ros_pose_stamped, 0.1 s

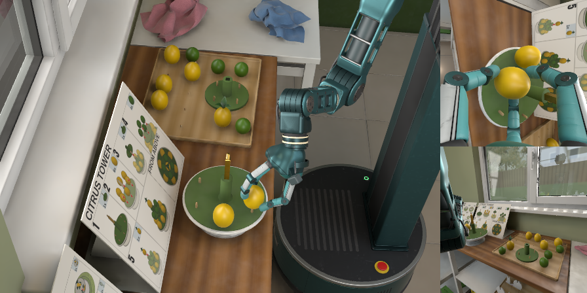R 400 419 133, 59 34 -73, 75 -57 34, 47, tips 0 -33 152, 26 15 151, -29 17 153. Base. Camera 504 1354 1320, -1 -68 -74, -100 -2 4
pose: {position: {x: 0.4002, y: 0.4193, z: 0.1335}, orientation: {x: 0.806, y: 0.465, z: 0.366, w: 0.001}}
gripper: {position: 0.0474}
thumb: {thumb_x: 0.0000, thumb_y: -0.0329, thumb_z: 0.1522}
index: {index_x: 0.0256, index_y: 0.0148, index_z: 0.1513}
middle: {middle_x: -0.0290, middle_y: 0.0167, middle_z: 0.1526}
base: {forward: 0.0000, left: 0.0000, turn_left: 0.000}

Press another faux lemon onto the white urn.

pose: {position: {x: 0.4004, y: 0.4189, z: 0.1330}, orientation: {x: 0.806, y: 0.465, z: 0.366, w: 0.001}}
gripper: {position: 0.0324}
thumb: {thumb_x: 0.0000, thumb_y: -0.0167, thumb_z: 0.1464}
index: {index_x: 0.0116, index_y: 0.0073, index_z: 0.1458}
middle: {middle_x: -0.0095, middle_y: 0.0017, middle_z: 0.1431}
base: {forward: 0.0001, left: 0.0000, turn_left: 0.000}
